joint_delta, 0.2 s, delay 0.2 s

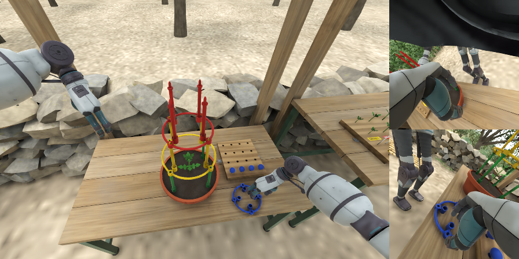R joints 26 48 -36 84 89 -71 -92, 496 -327 57, -1 1 -100, -15 99 1, 60, tips 21 17 153, 34 98 155, 9 98 154. L joints 91 69 -80 96 124 -96 -97, 546 393 482, -2 -1 -100, 60 80 -2, 56, tips 22 -19 153, 33 -96 154, 9 -96 154. Torso joints 548. Head 3 46. Camera 136 4 909, 70 4 -72, 5 -100 0

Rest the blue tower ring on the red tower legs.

R502475494454492509468499t500500500i500500500m500500500 L500500500500500500500499t500500500i500500500m500500500
